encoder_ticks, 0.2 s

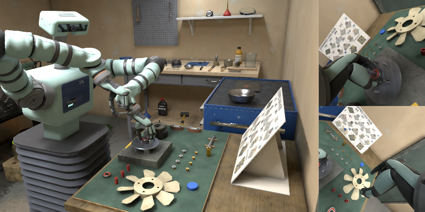R joints 148 76 -120 132 -114 70 -115, 429 -167 275, 0 0 -100, 100 0 0, 31, tips 12 9 104, 13 69 105, 5 37 62. L joints 98 36 -90 120 83 -102 142, 431 2 93, 0 0 -100, -100 0 0, 27, tips 13 -19 104, 20 -59 105, 6 -59 105. Torso joints 245. Base. Camera 885 -912 583, -37 87 -32, 93 37 -4
3729,2909,680,3549,752,2841,735,31,12,9,104,13,69,105,5,37,62,3169,2459,1025,3408,2995,893,3664,27,13,-19,104,20,-59,105,6,-59,105,245,0,0,2048

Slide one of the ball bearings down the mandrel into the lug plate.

3729,2908,680,3550,752,2841,735,31,13,9,104,13,68,105,5,37,62,3169,2459,1025,3409,2995,892,3664,30,13,-17,104,20,-61,105,6,-61,105,245,0,0,2048
